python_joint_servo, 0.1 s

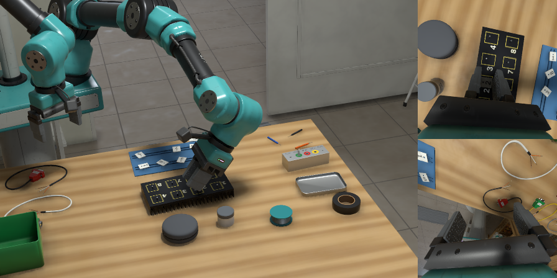R joints -33 44 104 -23 46 26, 568 39 149, 0 0 -100, 42 -91 0, 94. L joints 9 66 42 18 79 73, 793 293 54, -5 -62 -79, -100 9 0, 24. Camera 2054 -139 947, -81 30 -51, 38 92 -5
right.servo_j([-0.574, 0.762, 1.811, -0.410, 0.808, 0.460])
right.gripper.move(0.094)
left.servo_j([0.153, 1.148, 0.728, 0.307, 1.379, 1.266])
left.gripper.move(0.024)

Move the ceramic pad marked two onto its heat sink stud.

left.servo_j([0.154, 1.152, 0.727, 0.307, 1.376, 1.263])
left.gripper.move(0.021)
